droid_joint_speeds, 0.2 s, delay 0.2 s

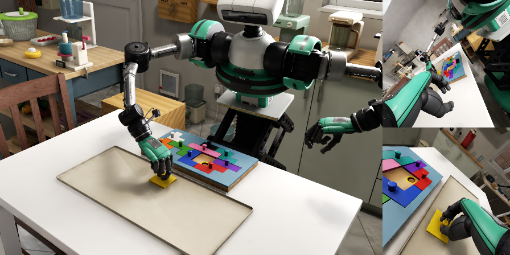R joints 99 33 -104 75 129 -50 -65, 573 -53 30, 0 6 -100, 4 100 6, 6, tips 15 35 125, 25 56 126, 6 56 126, -9 40 63, -22 40 57. L joints 107 114 -97 115 141 -80 -83, 322 363 161, 4 -28 -96, -18 94 -29, 26, tips 15 -26 124, 24 -67 125, 6 -67 126, -9 -40 66, -21 -39 59. Torso joints 176. Base. Camera 1394 571 737, -75 -47 -46, -55 84 3

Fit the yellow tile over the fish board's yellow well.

[0.41, 0.15, -0.13, 0.39, 0.08, -0.03, 0.29, 1.00, 0.000, 0.000, 0.000, 0.000, 0.000, 0.000, 0.000, 0.000, 0.000, 0.000, 0.000, 0.000, 0.000, 0.000, 0.000, 0.00, 0.00, 0.00, 0.00, 0.00, 0.00, 0.00, 0.73, 0.000, 0.000, 0.000, 0.000, 0.000, 0.000, 0.000, 0.000, 0.000, 0.000, 0.000, 0.000, 0.000, 0.000, 0.000, 0.001, 0.000, 0.000, 0.00]
